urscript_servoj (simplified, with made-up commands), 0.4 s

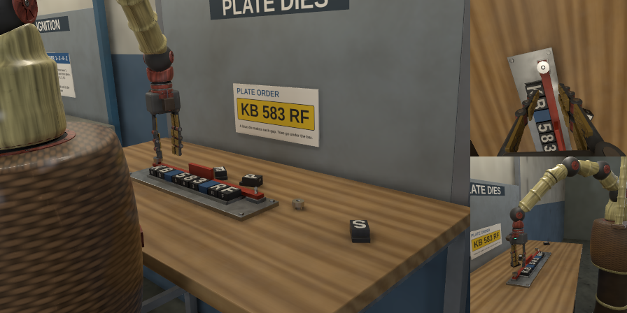R joints -60 51 27 57 0 45 138, 399 631 86, 0 0 -100, 98 20 0, 44. Torso joints 415. Base. Camera 102 -738 440, 34 90 -27, 93 -37 -6
servoj([-1.0389, 0.8888, 0.4761, 0.9917, 0.0038, 0.7771, 2.4067])
rq_move(169)
set_torso([0.415])
set_base([0.000, 0.000, 0.0000])

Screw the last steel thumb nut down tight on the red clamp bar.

servoj([-0.9028, 0.7581, 0.5619, 1.1435, 0.0082, 0.6782, 1.4065])
rq_move(158)
set_base([0.000, 0.000, 0.0004])
